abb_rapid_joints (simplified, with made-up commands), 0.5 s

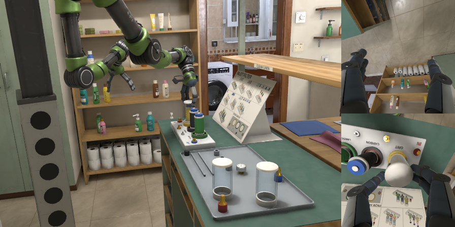R joints -36 38 51 -30 -112 -56, 566 74 1007, 0 5 -100, 7 100 5, 51, tips 0 -34 145, 12 34 147, -12 34 147. L joints 32 -6 120 -41 -113 -83, 344 462 1051, 17 10 -98, -78 62 -7, 126, tips 0 75 145, 12 -74 147, -12 -74 147. Torso joints 806. Base. Camera -162 -1171 1345, 43 86 -26, 89 -46 -5
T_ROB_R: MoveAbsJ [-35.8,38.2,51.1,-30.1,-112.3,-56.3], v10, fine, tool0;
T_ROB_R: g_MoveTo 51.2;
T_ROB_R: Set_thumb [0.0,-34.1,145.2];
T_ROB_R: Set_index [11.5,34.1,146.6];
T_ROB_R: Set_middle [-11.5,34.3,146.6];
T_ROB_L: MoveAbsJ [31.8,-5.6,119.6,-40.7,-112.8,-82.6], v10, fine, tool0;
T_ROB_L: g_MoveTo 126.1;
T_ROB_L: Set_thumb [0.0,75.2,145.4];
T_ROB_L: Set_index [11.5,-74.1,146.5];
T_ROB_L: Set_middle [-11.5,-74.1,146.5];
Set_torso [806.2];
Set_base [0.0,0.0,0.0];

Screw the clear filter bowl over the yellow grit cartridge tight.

T_ROB_R: MoveAbsJ [-36.9,33.5,59.3,-35.9,-103.0,-77.0], v80, fine, tool0;
T_ROB_R: g_MoveTo 57.2;
T_ROB_R: Set_thumb [0.0,-36.6,145.2];
T_ROB_R: Set_index [11.5,37.4,146.5];
T_ROB_R: Set_middle [-11.5,37.8,146.5];
T_ROB_L: MoveAbsJ [31.8,-5.7,119.7,-40.7,-112.7,-82.6], v10, fine, tool0;
Set_base [-0.2,-0.2,0.0];
